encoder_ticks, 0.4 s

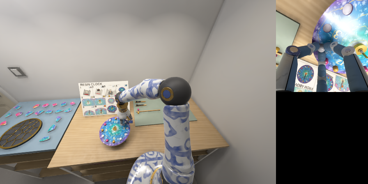R joints 7 27 43 112 -24 50 -42, 427 200 83, 0 0 -100, -2 100 0, 11, tips 0 -15 146, 11 6 146, -11 6 146. Torso joints 529. Base. Camera 25 142 704, 77 -8 -64, -10 -99 0
2125,2359,2543,3323,1770,2615,1574,11,0,-15,146,11,6,146,-11,6,146,529,0,0,2048

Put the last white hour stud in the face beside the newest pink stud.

2125,2359,2543,3322,1770,2614,1574,18,0,-19,146,14,8,145,-14,8,146,529,0,0,2048
